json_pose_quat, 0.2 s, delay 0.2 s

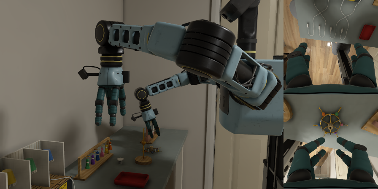R 397 -447 896, -33 -7 -94, 22 -98 0, 28, tips 19 -22 131, 19 22 131, -19 22 131, -19 -22 131. L 453 253 1131, 0 0 -100, 0 -100 0, 112, tips 19 66 131, 19 -66 131, -19 -66 131, -19 66 131. Base. Camera 267 1004 1290, 14 -98 -13, -99 -14 1
{"right": {"position": [0.397, -0.447, 0.896], "rotation": [0.016, 0.980, 0.108, -0.168], "gripper": 0.028, "thumb": [0.019, -0.022, 0.131], "index": [0.019, 0.022, 0.131], "middle": [-0.019, 0.022, 0.131], "ring": [-0.019, -0.022, 0.131]}, "left": {"position": [0.453, 0.253, 1.131], "rotation": [0.000, 1.000, 0.000, -0.001], "gripper": 0.112, "thumb": [0.019, 0.066, 0.131], "index": [0.019, -0.066, 0.131], "middle": [-0.019, -0.066, 0.131], "ring": [-0.019, 0.066, 0.131]}, "base": [0.000, 0.000, 0.000]}

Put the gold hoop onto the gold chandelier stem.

{"right": {"position": [0.397, -0.447, 0.873], "rotation": [0.016, 0.980, 0.108, -0.166]}}
